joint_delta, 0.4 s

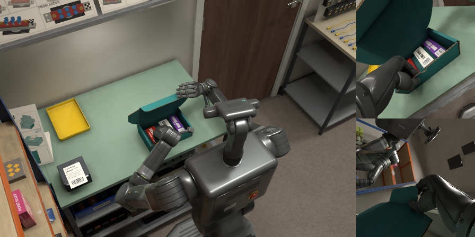R joints 44 10 -8 48 134 -104 -134, 512 -85 1085, 23 97 8, -69 10 72, 27, tips 19 28 124, 20 72 126, 4 68 125, -13 67 122, -28 69 109. L joints 33 20 -54 119 9 -95 52, 410 36 917, 4 -1 -100, -99 13 -4, 0, tips 15 -41 123, 20 -52 125, 2 -51 124, -12 -49 122, -27 -50 109. Torso joints 358. Base. Camera -487 487 2360, 54 -31 -78, -48 -88 2

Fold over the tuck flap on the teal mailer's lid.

R505534456546446504356501t495497500i502494499m500500500r500503500l501503500 L493501496492498508503500t506461477i499522489m502509495r501505498l500500500 B500500500
